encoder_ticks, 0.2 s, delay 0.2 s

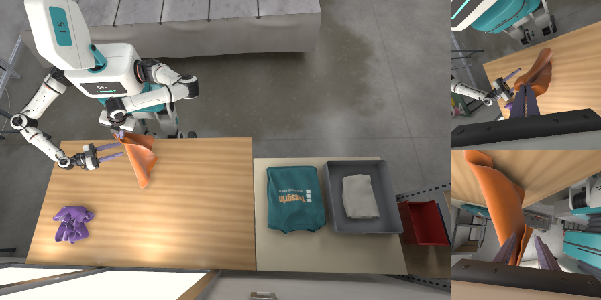R joints 79 41 -99 90 -15 59 79, 392 17 203, -37 90 -24, -92 -38 0, 51. L joints 120 48 -87 103 -52 88 -126, 397 117 384, 0 -41 -91, 14 90 -40, 4. Torso joints 378. Base. Camera 844 684 1316, -36 -8 -93, 0 100 -8
2947,2510,919,3075,1874,2715,2950,51,3409,2592,1060,3221,1456,3049,614,4,378,0,0,2048

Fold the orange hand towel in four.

2934,2435,928,3011,1879,2757,2937,35,3409,2593,1060,3221,1456,3049,612,0,378,0,0,2048
